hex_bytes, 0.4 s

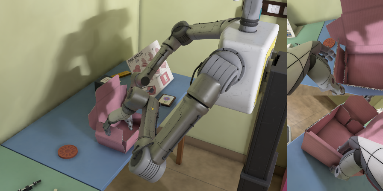R -32 1026 1477, 1 99 11, -45 10 -89, 3, tips 17 41 132, 23 60 133, 6 60 132, -11 60 130. L -80 900 1220, 15 96 24, 99 -16 2, 87, tips 10 0 134, 25 -105 135, 7 -102 135, -11 -102 132. Base. Camera 1051, 2 51 86, 100 -3 0

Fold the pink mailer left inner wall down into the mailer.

800800800800800800FFF80080080080080080080080080080080080081D8418B1A868549DF13A7F582B8007FB7D18008007D78018007D7801800800800
